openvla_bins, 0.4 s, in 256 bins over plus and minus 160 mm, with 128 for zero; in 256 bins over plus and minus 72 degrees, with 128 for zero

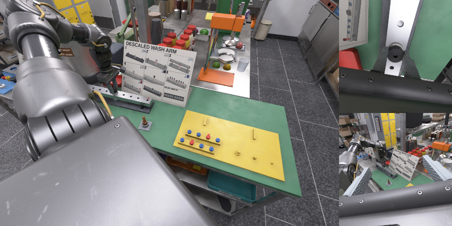R 203 -48 109, -47 -59 65, 86 -46 21, 110. L -310 -132 833, 0 66 75, -35 70 -62, 31. Base. Head 50 49. Camera 631, 0 -66 -75

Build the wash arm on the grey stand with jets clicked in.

128 128 128 128 128 128 255 128 128 128 128 128 128 106 128 128 128 128 128
